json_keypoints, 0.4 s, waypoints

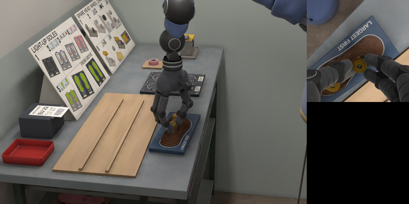R 600 -132 77, 0 0 -100, 92 39 0, 20, tips 0 -21 177, 15 20 178, -15 22 178. Camera 870 1295 789, -13 -90 -41, -99 16 -3
{"arm": {"points": [599.9, -132.3, 197.0, 582.0, -139.9, 76.9, 618.6, -124.6, 77.0], "thumb": [0.0, -21.2, 177.3], "index": [15.2, 20.4, 177.8], "middle": [-15.2, 21.7, 178.4]}}

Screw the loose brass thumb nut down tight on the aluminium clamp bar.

{"arm": {"points": [601.2, -134.0, 199.0, 592.1, -156.9, 79.0, 611.7, -112.1, 78.9], "thumb": [0.0, -27.2, 176.8], "index": [15.2, 25.4, 177.8], "middle": [-15.2, 25.6, 178.5]}}
